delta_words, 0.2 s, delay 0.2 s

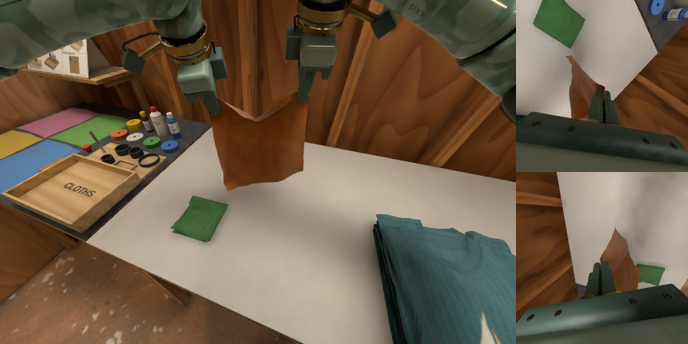R 92 137 384, 3 93 36, -8 36 -93, 3. L -93 165 381, 7 90 42, -14 -41 90, 2. Base. Head 0 43. Camera 1307, 0 68 73, 100 0 0

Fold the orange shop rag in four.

R down 5 near 7 tipnear 1 ccw 5 close 3 L left 12 up 17 near 6 tipnear 4 cw 5 tipleft 6 close 1 B500500500
